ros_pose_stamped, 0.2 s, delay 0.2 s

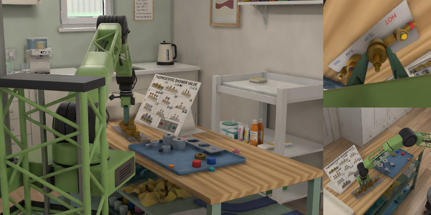R 1049 286 53, 0 0 -100, 94 33 0, 47. Base. Camera -1179 -705 628, 92 33 -20, 34 -94 0
pose: {position: {x: 1.0492, y: 0.2859, z: 0.0531}, orientation: {x: 0.579, y: 0.815, z: 0.000, w: 0.002}}
gripper: {position: 0.0474}
base: {forward: 0.0000, left: 0.0000, turn_left: 0.000}

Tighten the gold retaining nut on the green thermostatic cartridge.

pose: {position: {x: 1.0485, y: 0.2855, z: 0.0530}, orientation: {x: 0.816, y: 0.578, z: 0.000, w: 0.002}}
gripper: {position: 0.0370}
base: {forward: 0.0000, left: -0.0001, turn_left: 0.000}
